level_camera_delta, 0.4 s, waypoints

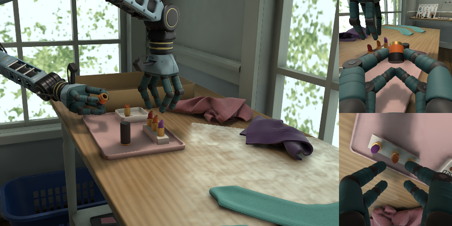R -19 278 973, 0 100 0, -77 0 64, 28, tips 19 -22 131, 19 22 131, -19 22 131, -19 -22 131. L -180 289 1002, 79 7 -61, -62 0 -79, 18, tips 18 18 130, 19 -16 130, -19 -5 130, -19 5 130. Camera 1126, 0 29 96, 100 -2 0

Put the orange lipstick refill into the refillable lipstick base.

R499545499500500500501t500499500i500500500m500500500r500500500 L500500500500500500485t500487496i501521490m500519489r500482489
